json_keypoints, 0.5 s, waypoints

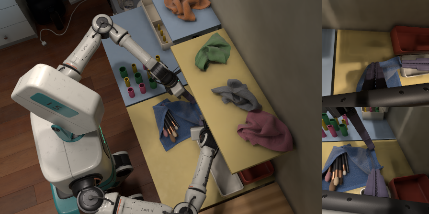R 565 11 86, 19 67 -72, 96 -27 0, 2. L 565 125 92, 46 -27 -85, 1 -95 31, 3. Base. Camera 267 -600 1515, 9 46 -88, 93 -35 -9
{"right": {"points": [542.4, -69.4, 172.6, 554.1, 14.0, 86.4, 575.7, 7.8, 86.3]}, "left": {"points": [510.2, 157.3, 194.0, 565.6, 114.5, 95.9, 565.2, 136.3, 88.8]}, "base": [0.0, 0.0, 0.000]}

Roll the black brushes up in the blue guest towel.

{"right": {"points": [593.9, -58.2, 159.3, 606.3, 21.7, 70.1, 625.6, 16.1, 70.1]}, "left": {"points": [554.7, 147.5, 162.8, 615.3, 117.8, 63.1, 615.0, 137.4, 59.0]}, "base": [0.2, 0.0, 0.000]}
